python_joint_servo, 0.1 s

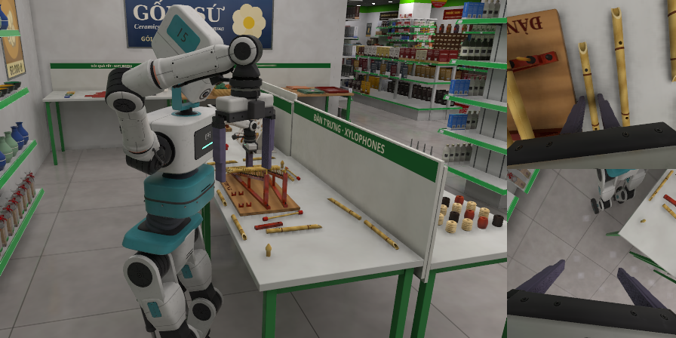R joints -17 138 27 70 -46 106 -145, 420 -429 448, 0 0 -100, 50 87 0, 128. L joints 96 113 -119 51 103 -70 -31, 52 799 13, 0 1 -100, -54 84 1, 30. Torso joints 383. Base. Camera 688 -1266 739, -27 91 -31, 96 29 2
right.servo_j([-0.291, 2.413, 0.468, 1.215, -0.810, 1.851, -2.532])
right.gripper.move(0.128)
left.servo_j([1.669, 1.973, -2.072, 0.887, 1.802, -1.225, -0.546])
left.gripper.move(0.030)
torso.move(0.383)
base.move(0.000, 0.000, 0.000)

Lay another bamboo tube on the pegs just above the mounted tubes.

left.gripper.move(0.000)
